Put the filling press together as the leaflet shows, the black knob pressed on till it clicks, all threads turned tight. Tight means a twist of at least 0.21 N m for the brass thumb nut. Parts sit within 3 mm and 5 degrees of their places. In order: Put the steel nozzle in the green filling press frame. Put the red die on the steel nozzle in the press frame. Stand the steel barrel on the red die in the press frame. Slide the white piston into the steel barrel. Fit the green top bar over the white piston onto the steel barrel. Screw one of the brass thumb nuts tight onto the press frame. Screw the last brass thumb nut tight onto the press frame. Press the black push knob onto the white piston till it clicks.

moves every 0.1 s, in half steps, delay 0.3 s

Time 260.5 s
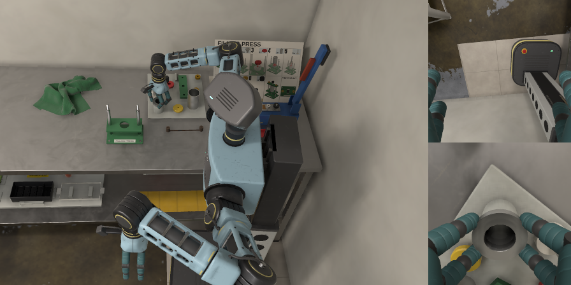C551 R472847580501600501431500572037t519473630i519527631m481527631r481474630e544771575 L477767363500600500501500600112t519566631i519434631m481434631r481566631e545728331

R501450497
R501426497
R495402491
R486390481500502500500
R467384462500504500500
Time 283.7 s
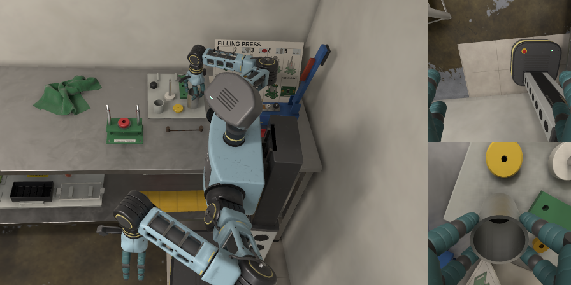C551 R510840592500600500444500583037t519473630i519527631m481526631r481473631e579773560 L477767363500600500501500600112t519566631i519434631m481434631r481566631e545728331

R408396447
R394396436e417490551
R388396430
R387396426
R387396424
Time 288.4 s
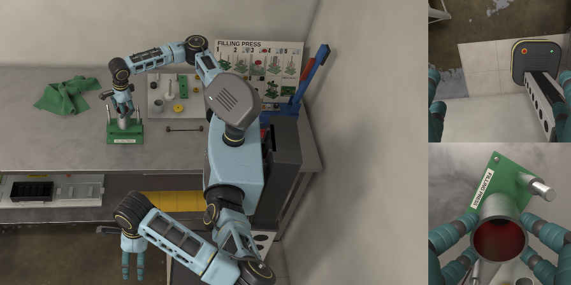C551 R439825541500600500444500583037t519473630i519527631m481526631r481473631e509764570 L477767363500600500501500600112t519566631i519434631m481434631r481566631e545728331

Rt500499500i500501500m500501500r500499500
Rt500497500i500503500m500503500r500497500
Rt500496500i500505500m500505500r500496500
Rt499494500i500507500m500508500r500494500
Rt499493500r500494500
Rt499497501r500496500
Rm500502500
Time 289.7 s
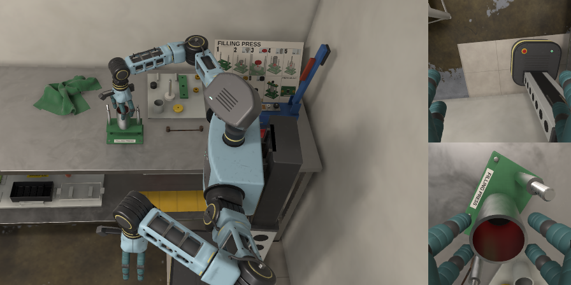C551 R439824541500600500444500583054t519465631i519535631m481535631r481465631e509764570 L477767363500600500501500600112t519566631i519434631m481434631r481566631e545728331

R521416521500502500500t500512500i500488500m500488500r500512500
R536414541500504500500t500512500i500488500m500488500r500512500
R556428566500508500500t500502500i500495500m500495500r500505500
R571448587500508500500t500507498i500489498m500489498r500511498
R584472604499510498500t500504500i500496500m500496500r500504500
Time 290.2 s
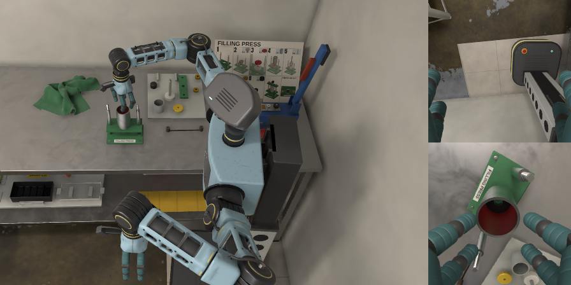C551 R441811544500600500445500583036t519475631i519527631m481527631r481473631e513762572 L477767363500600500501500600112t519566631i519434631m481434631r481566631e545728331

R591490612499510498500t500510498i500488497m500488497r500512497
R594502613501512497500t500501501i500500501m500500501r500500501
R594510615502512499500
R594526615502512499500t500497501e593520496 Le500498500
R594544615502512499500e589520491
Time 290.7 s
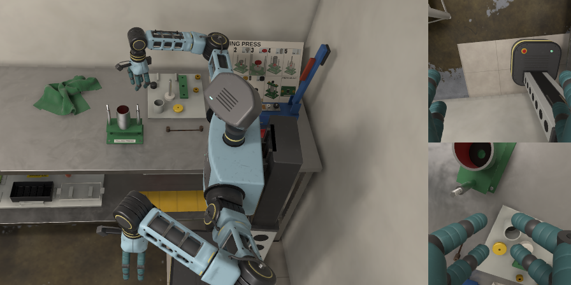C551 R457804565499600499451501587018t519482630i519517630m481517629r481483629e532763576 L477767363500600500501500600112t519566631i519434631m481434631r481566631e545728331

R594568613499512498500e582520487
R593584611501512497500e571518484
R586588603501510497500
R576582590502508499500
R557564568
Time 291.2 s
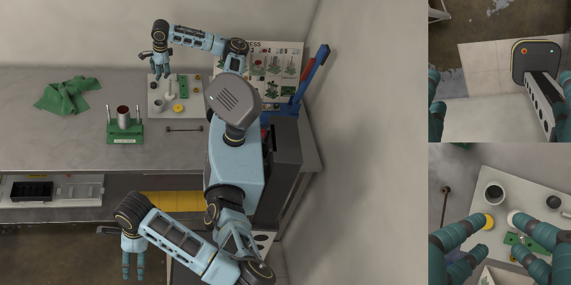C551 R476813589500600499459501591024t519480631i519520631m481520631r481480631e551767574 L477767363500600500501500600112t519566631i519434631m481434631r481566631e545728331

R539544546503504501500
R522524525
R509512510502502499500
hold
hold
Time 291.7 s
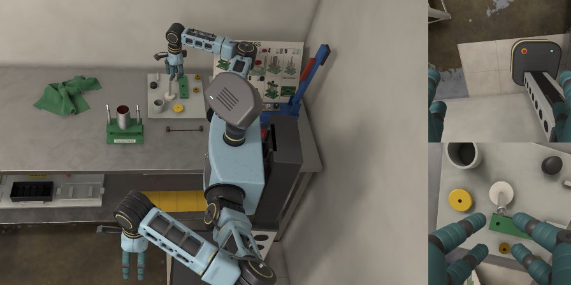C551 R487826603500600499462501593024t519480631i519520631m481520631r481480631e557768572 L477767363500600500501500600112t519566631i519434631m481434631r481566631e545728331

hold
hold
R501506496
R501514496
R499528496
R499540496
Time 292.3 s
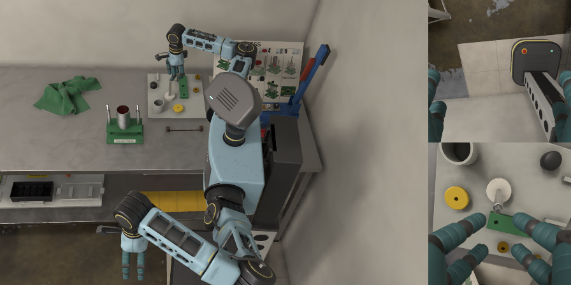C551 R487826603500600500463500593024t519480631i519520631m481520631r481480631e557768572 L477767363500600500501500600112t519566631i519434631m481434631r481566631e545728331

R499548496
R501550497501500502500t500501500i500499500m500499500r500501500
R502540499t500505499i500492498m500492498r500508498
R502530499t500501500i500499500m500499500r500501500
Rt500507498i500490497m500490497r500510497
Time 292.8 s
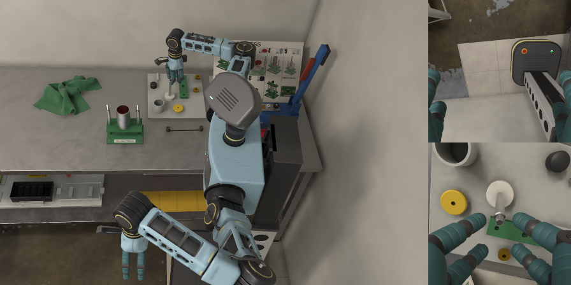C551 R487834603500600500463500593024t519480631i519520631m481520631r481480631e556768572 L477767363500600500501500600112t519566631i519434631m481434631r481566631e545728331

Rt500499501i500502501m500502501r500498501
hold
Rt500503501i500498501m500498501r500502501
Rt500505500
Rt500506500i500495500
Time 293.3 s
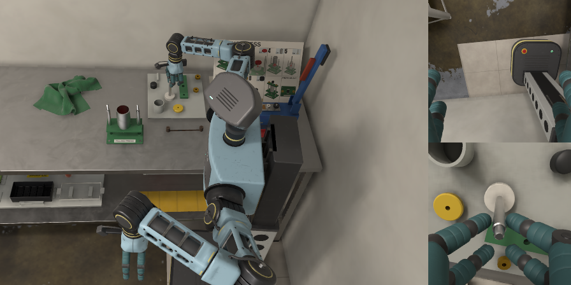C551 R487838603500600500463500593017t519483631i519516631m481516631r481484630e556768573 L477767363500600500501500600112t519566631i519434631m481434631r481566631e545728331

Rt500506500i500495500m500496500r500504500
Rt500501499i500501500m500496500r500504500
Rt500500499m500496500r500504500
Ri500500499m500496500r500504500
Rm500496501r500504501
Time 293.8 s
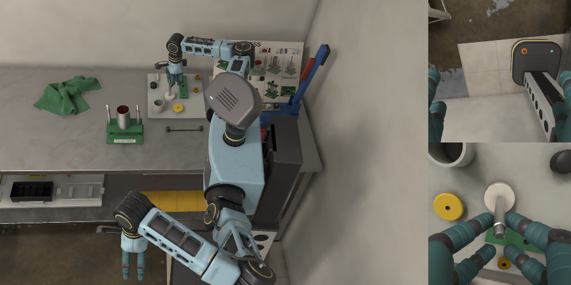C551 R487838603500600500463500593009t519488632i519513632m481511631r481489631e556768573 L477767363500600500501500600112t519566631i519434631m481434631r481566631e545728331

Rm500496500r500504500
Rt500505498i500493497m500494497r500505497
Rt500512495i500481492m500483490r500517490
Rt500518491i500473486m500476484r500524484
Rr500524485
Rt500517492i500474486m500476485r500524485
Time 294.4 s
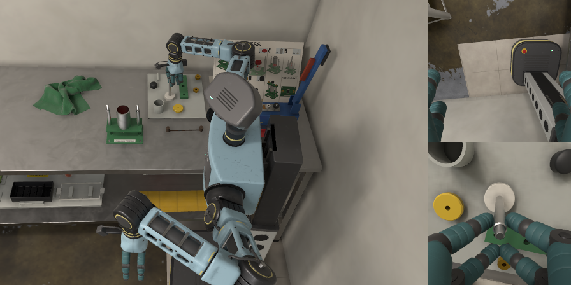C551 R487838603500600500463500593007t519489630i519512630m481506630r481494630e556768573 L477767363500600500501500600112t519566631i519434631m481434631r481566631e545728331

Rt500517491i500474485m500476484r500525484
Rt500518491i500473485
Rm500475483r500526483
Ri500472484
Ri500472483m500474482r500527482
R501494497t500519490
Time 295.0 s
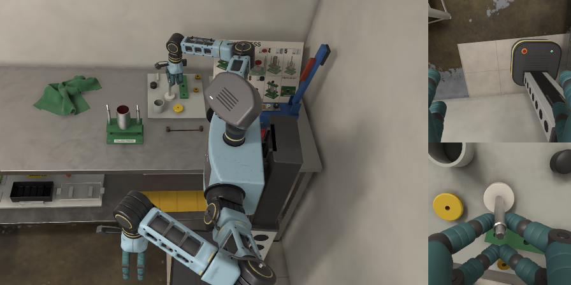C551 R487838603500600500463500593005t519489630i519511630m481505630r481495630e556768573 L477767363500600500501500600112t519566631i519434631m481434631r481566631e545728331

R501484497
R498466492
R493442485e504502499
R484418474500502500500e502502499
R473400460e492502502
R459392443500504500500
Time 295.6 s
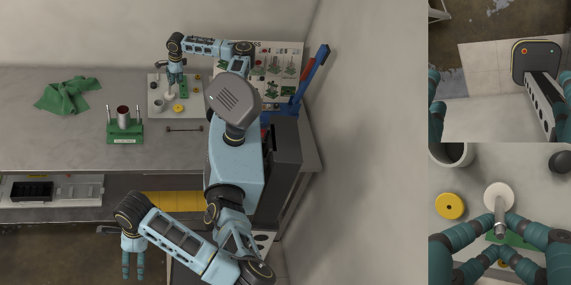C551 R487834602500600500463500593005t519490630i519511630m481505630r481495630e556767572 L477767363500600500501500600112t519566631i519434631m481434631r481566631e545728331

R448388426500506500500
R440386414500508500500
R433386406499508498500
R429388400499508498500
R426394397499508498500
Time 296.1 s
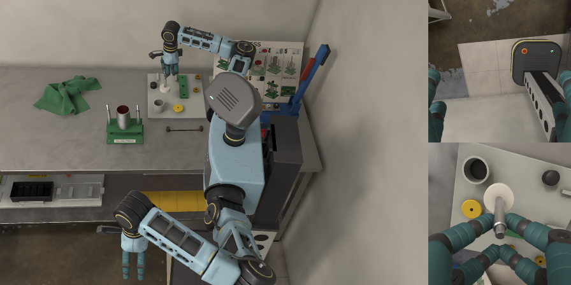C551 R479813592499600500465499594005t519490630i519511630m481505630r481495630e552767574 L477767363500600500501500600112t519566631i519434631m481434631r481566631e545728331

R428408395498508501500
R428430395498508501500
R428454397498506501500
R429476398500506500500
R432496402500506500500
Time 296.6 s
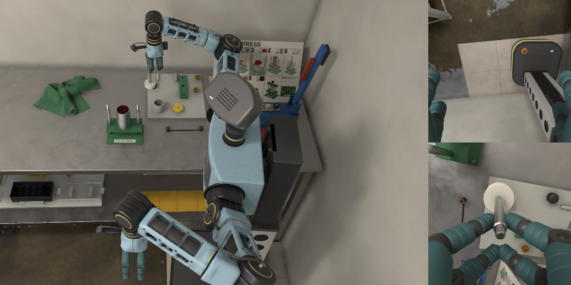C551 R464791572500600501471500596005t519490630i519511630m481505630r481495630e534762576 L477767363500600500501500600112t519566631i519434631m481434631r481566631e545728331

R436512409499508503500
R445528418e438490483
R454544433499506503500e452494486
R468550449e467496489
R479546467
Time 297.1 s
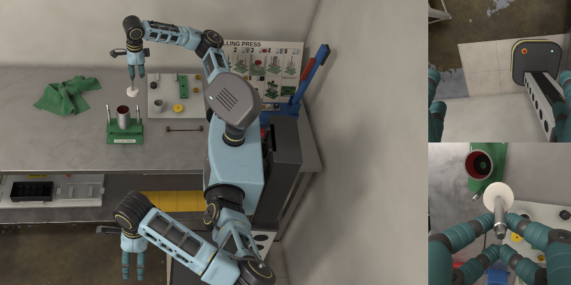C551 R449788551500600501476499597005t519490630i519511630m481505630r481495630e517759573 L477767363500600500501500600112t519566631i519434631m481434631r481566631e545728331

R488532481
hold
hold
hold
hold
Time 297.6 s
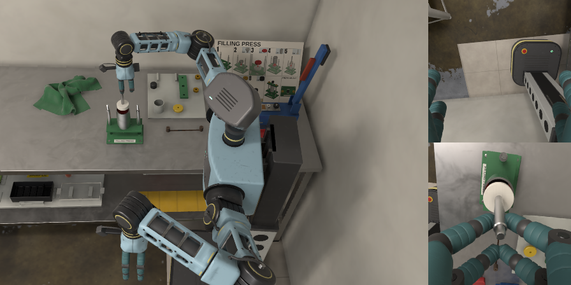C551 R443796542500600500478500597005t519490630i519511630m481505630r481495630e512759571 L477767363500600500501500600112t519566631i519434631m481434631r481566631e545728331

R504500501
hold
R505504503
R503508503
R503516503
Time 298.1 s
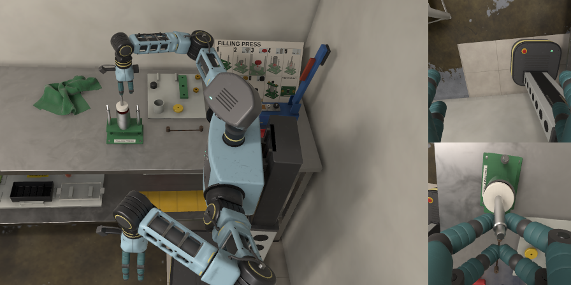C551 R443797542500600500478500597005t519490630i519511630m481505630r481495630e512759571 L477767363500600500501500600112t519566631i519434631m481434631r481566631e545728331

R503522503
R503526501
R503526501
R504522499t500518491i500471482
R504516499
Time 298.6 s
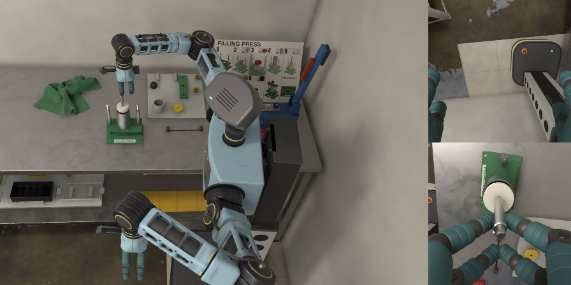C551 R443799543500600500478500597005t519490630i519511630m481505630r481495630e513759572 L477767363500600500501500600112t519566631i519434631m481434631r481566631e545728331

hold
R502504499
hold
hold
R502506499
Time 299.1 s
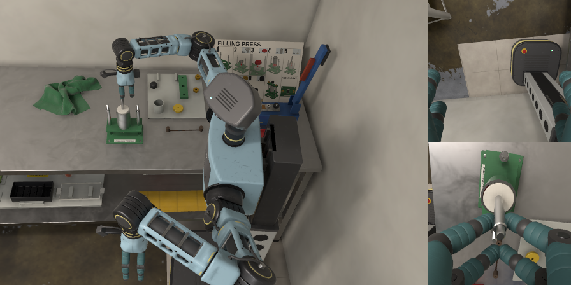C551 R443803543500600500478500597005t519490630i519511630m481505630r481495630e514760572 L477767363500600500501500600112t519566631i519434631m481434631r481566631e545728331

R502512499
R502524499
R502534499
R504548499
R504556501
R503556501
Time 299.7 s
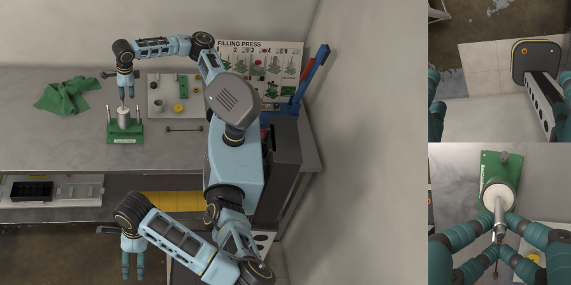C551 R443805543500600500478500597005t519490630i519511630m481505630r481495630e514761572 L477767363500600500501500600112t519566631i519434631m481434631r481566631e545728331

R502548499
R502536499
R502524499
R502514499
hold
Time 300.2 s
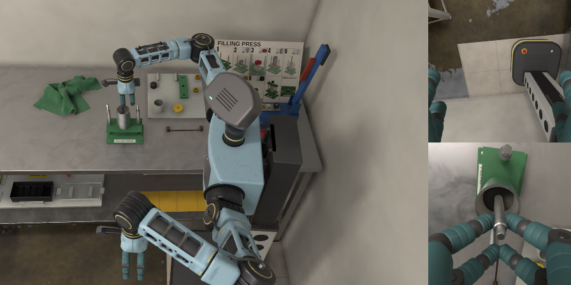C551 R443817543500600500478500597005t519490630i519511630m481505630r481495630e514763572 L477767363500600500501500600112t519566631i519434631m481434631r481566631e545728331

hold
hold
hold
R503504501499502498500t500509496i500484492m500486492r500514492
R503502501t500501500i500501500m500499500r500499500
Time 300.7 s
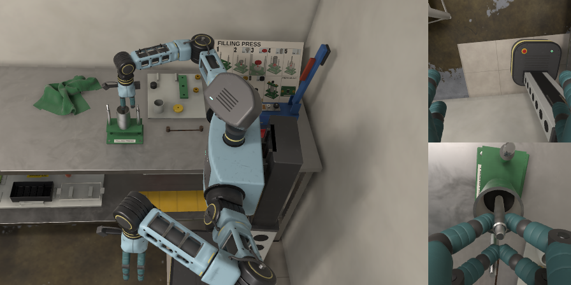C551 R443818542499600500478500597005t519489630i519511630m481505630r481495630e514763572 L477767363500600500501500600112t519566631i519434631m481434631r481566631e545728331

Rt500498500i500502500m500502500r500498500
R502502499500500500500t500496500i500504500m500504500r500496500
Rt500491500i500508500m500512500r500489500
Rt500490500i500509500m500512500
Rt500495501i500505501m500510501r500491501
Rt500499501
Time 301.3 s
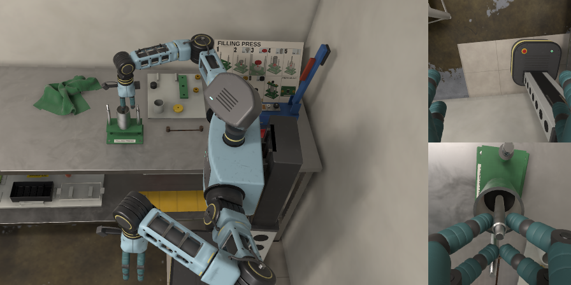C551 R443818543500600500478500598015t519484630i519515630m481510630r481489630e514763572 L477767363500600500501500600112t519566631i519434631m481434631r481566631e545728331

hold
Rt500501500m500502500r500498500
R503494501
R503486501
R502466499
R502446499
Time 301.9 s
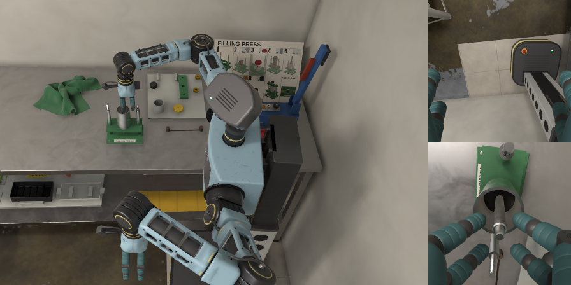C551 R443818543500600500478500598025t519480631i519521631m481520631r481480631e514763572 L477767363500600500501500600112t519566631i519434631m481434631r481566631e545728331

R506430506500496500500t500488500i500512500m500512500r500488500
R514424517500490500500
R528434535500480500500t500490500m500511500r500489500
R544454560500470500500t500496500m500505500
R559482582499458498500
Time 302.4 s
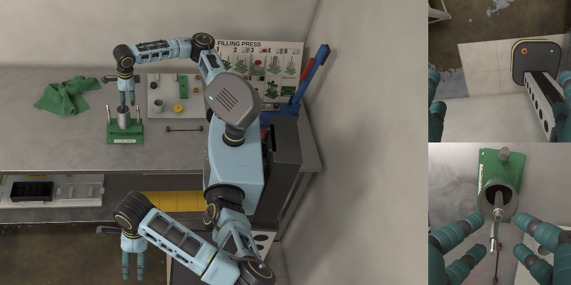C551 R444807543500600500476500597040t519471631i519528631m481528631r481472631e515761572 L477767363500600500501500600112t519566631i519434631m481434631r481566631e545728331

R571508602499448498500r500499500
R579534612502440499500
R582558617502438499500
R584578616502438499500e598516499 Le496498501
R585592618502438499500e588516494
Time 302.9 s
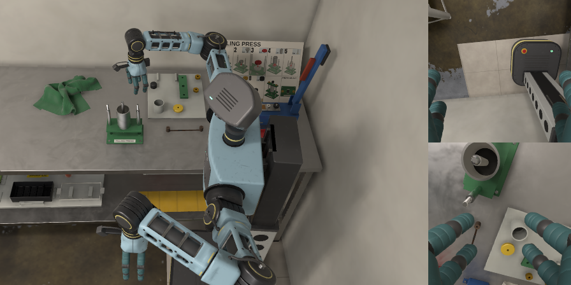C551 R455803561500600499448500586048t519468631i519532631m481532631r481467631e530762575 L477767363500600500501500600112t519566631i519434631m481434631r481566631e545728331

R584600616500436500500e579514490
R585604618500436500500e565512488
R585606618502436499500e551506490
R585606618502436499500
R584606616502436499500
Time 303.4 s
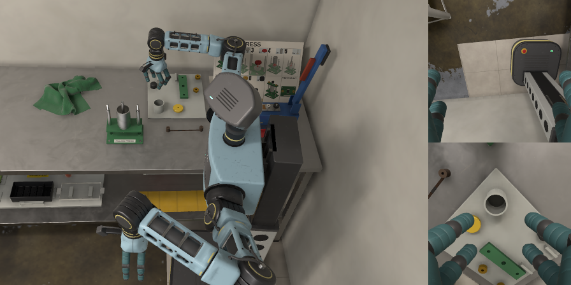C551 R472821585500600499416501554049t519468631i519532631m481532631r481467631e548765575 L477767363500600500501500600112t519566631i519434631m481434631r481566631e545728330

R582604617503438501500
R579598612503440501500
R571590602503446501500
R556572581503456501500
R539550557503468501500
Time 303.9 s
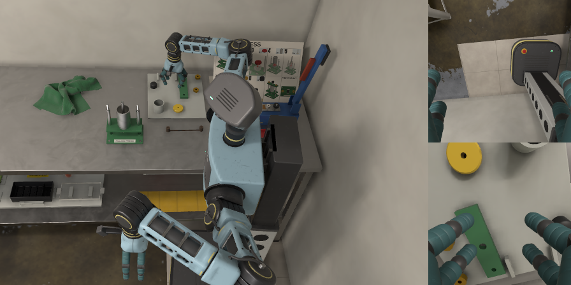C551 R489844610500600499401500512049t519468631i519532631m481532631r481467631e552766574 L477767363500600500501500600112t519566631i519434631m481434631r481566631e545729330

R523530535503480501500
hold
hold
R500502500502500499500
hold
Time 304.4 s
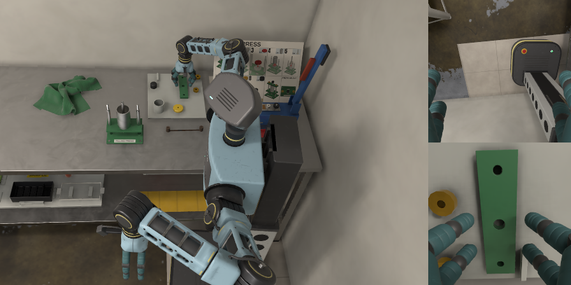C551 R498854623500600499401500489049t519468631i519532631m481532631r481467631e548767575 L477767363500600500501500600112t519566631i519434631m481434631r481566631e545729331

hold
R499504498
R499510498
R499518498
R499524498t500501500i500499500m500499500r500501500
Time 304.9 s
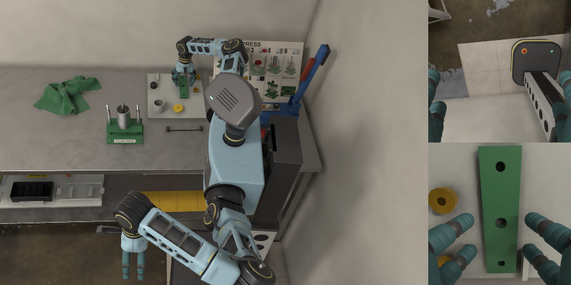C551 R498854623500600500401500489049t519468631i519532631m481532631r481467631e547767575 L477767363500600500501500600112t519566631i519434631m481434631r481566631e545728331

R499524498t500506499i500492499m500492499r500508499
R499518498t500501500i500499500m500499500r500501500
R502512499t500507499i500489498m500489498r500511498
Rt500499500i500502500m500502500r500499500
hold
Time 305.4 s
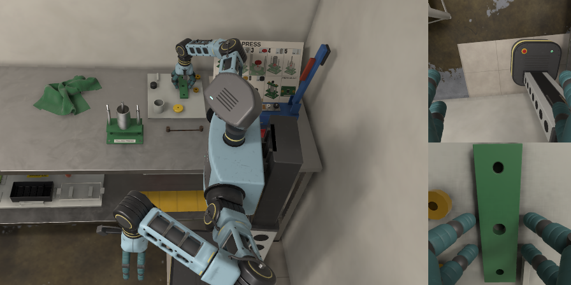C551 R497858622500600500401500489041t519471631i519529631m481528631r481471631e545767575 L477767363500600500501500600112t519566631i519434631m481434631r481566631e545728331

Rt500502500i500497500m500497500r500503500
Rt500510498i500485497m500485497r500515497
Rt500517496i500475493m500475493r500524493
Rt500517495i500474491m500474491r500526491
hold
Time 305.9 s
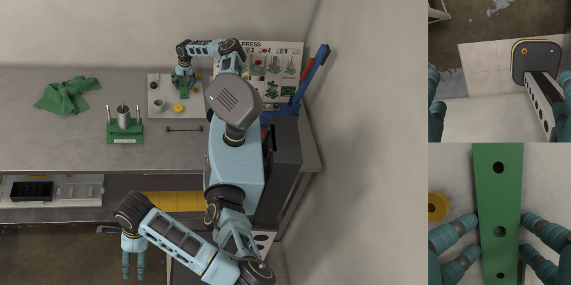C551 R497859622500600500401500489036t519473630i519526631m481526631r481474631e545767575 L477767363500600500501500600112t519566631i519434631m481434631r481566631e545728331

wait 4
R501504497
hold
hold
R501494497
R499482498
R496458493500496500500
R491436486500492500500e536498493
R477414467500482500500e543498491
R463402447500472500500
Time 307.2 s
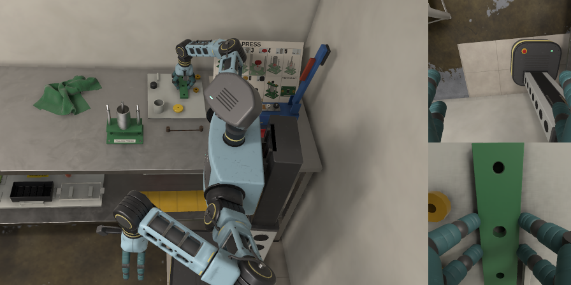C551 R497857622500600500401500489034t519475630i519525631m481525631r481475631e546767575 L477767363500600500501500600112t519566631i519434631m481434631r481566631e545729331

R445394423500458500500
R431392406500448500500
R421392395500442500500
R418392389500440500500
R416394386500438500500
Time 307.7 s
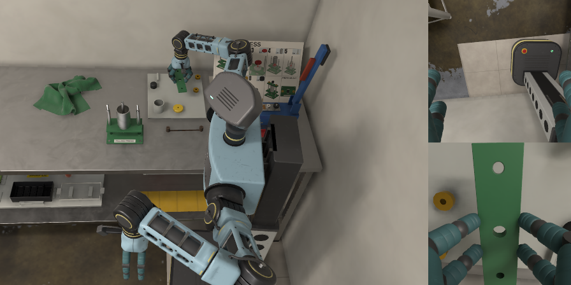C551 R490839613500600500404500471034t519475630i519525631m481525631r481475631e553766573 L477767363500600500501500600112t519566631i519434631m481434631r481566631e545728330

R416394384497438499500
R416396384497438499500
R416402384497438499500
R418418383498436501500
R418438383498436501500
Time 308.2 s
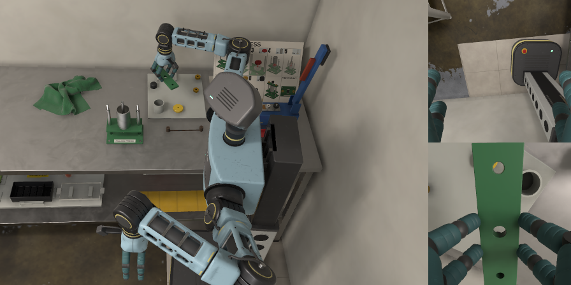C551 R471814588500600501428501430034t519475630i519525631m481525631r481475631e547764575 L477767363500600500501500600112t519566631i519434631m481434631r481566631e545728330

R418460385498438501500
R418480385498438501500
R419494387498438501500
R420502389498440501500
R427512399500446500500e408490474
